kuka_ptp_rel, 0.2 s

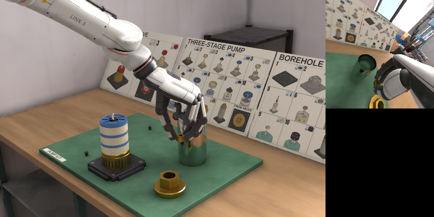R joints -4 12 110 -56 44 66, 655 -37 143, 1 0 -100, 75 -66 1, 16, tips 21 47 177, 34 85 178, 9 84 178, -15 60 79, -31 59 72. Torso joints 484. Base. Camera -61 -712 594, 65 67 -36, 71 -71 -4

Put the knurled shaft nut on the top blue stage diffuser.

PTP_REL {A1 1.26, A2 -4.98, A3 1.33, A4 10.17, A5 -4.71, A6 -17.43}
GRIP(1.2)
